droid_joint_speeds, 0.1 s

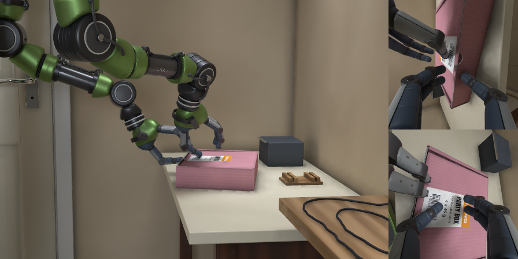R joints -24 5 78 23 -82 22, 514 26 85, 54 29 -79, 84 -22 50, 39, tips 0 -28 145, 12 27 147, -12 27 146. L joints -13 -16 87 10 -46 -21, 466 85 64, 79 -44 -42, -37 20 -91, 29, tips 0 23 145, 12 -22 147, -12 -22 147. Torso joints 782. Base. Camera -87 -1463 366, 35 93 -14, 94 -35 1

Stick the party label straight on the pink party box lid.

[0.15, 0.14, -0.18, 0.00, -0.02, -0.15, 0.66, 0.000, 0.000, 0.000, 0.000, 0.000, 0.000, 0.000, 0.000, 0.000, 0.00, 0.00, 0.00, 0.00, 0.00, 0.00, 0.77, 0.000, 0.000, 0.000, 0.000, 0.000, 0.000, 0.000, 0.000, 0.000, 0.000, 0.000, 0.000, 0.00]
